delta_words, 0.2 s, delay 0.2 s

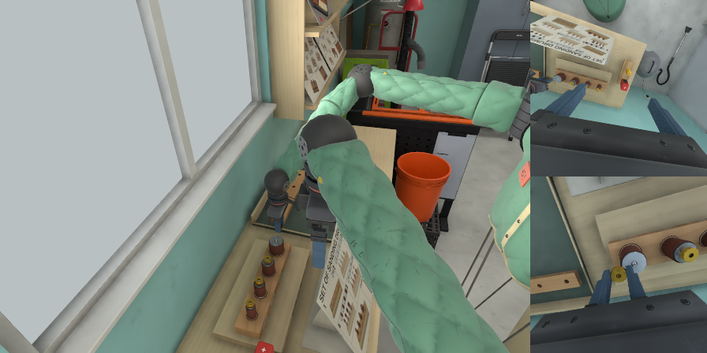R -4 884 892, 0 100 0, -31 0 -95, 26. L 80 476 445, 0 100 0, -26 0 -97, 110. Base. Camera 1058, -4 59 81, 100 6 0

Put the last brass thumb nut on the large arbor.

R left 14 down 8 near 29 tipaway 0 close 26 L right 0 B500500500
